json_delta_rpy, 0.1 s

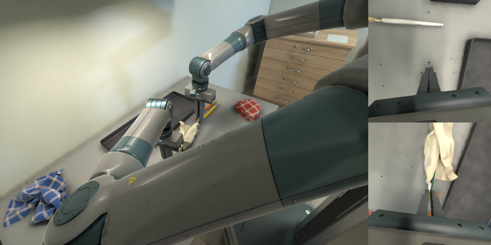R 554 -11 813, 0 0 -100, 99 11 0, 9. L 518 262 796, 0 0 -100, 98 21 0, 3. Base. Camera 194 531 1378, 48 -56 -67, -79 -61 -5

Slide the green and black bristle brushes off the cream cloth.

{"right": {"position": {"x": -0.6, "y": -2.3, "z": 0.5}, "grip": 0.00}, "left": {"grip": 0.00}}
